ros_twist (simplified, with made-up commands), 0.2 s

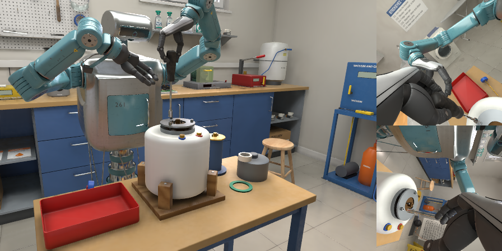R 530 -58 1158, 46 61 -65, -78 63 4, 46, tips 15 17 124, 22 78 125, 4 77 125. L 505 29 1229, 1 0 -100, 1 100 0, 22, tips 14 -28 124, 20 -65 125, 4 -65 125. Base. Camera 1331 -402 1243, -82 51 -26, 52 86 3

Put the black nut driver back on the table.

right_twist: {linear: {x: -0.037, y: 0.030, z: 0.047}, angular: {x: 0.80, y: -0.52, z: 0.84}}
right_gripper: {position: 0.046}
right_thumb: {thumb_x: 0.000, thumb_y: 0.000, thumb_z: 0.000}
right_index: {index_x: 0.000, index_y: 0.000, index_z: 0.000}
right_middle: {middle_x: 0.000, middle_y: 0.000, middle_z: 0.000}
left_twist: {linear: {x: 0.000, y: 0.000, z: 0.000}, angular: {x: 0.00, y: 0.00, z: 0.00}}
left_gripper: {position: 0.007}
left_thumb: {thumb_x: 0.000, thumb_y: 0.000, thumb_z: 0.000}
left_index: {index_x: 0.000, index_y: 0.000, index_z: 0.000}
left_middle: {middle_x: 0.000, middle_y: 0.000, middle_z: 0.000}
cmd_vel: {linear: {x: 0.000, y: 0.000}, angular: {z: 0.00}}
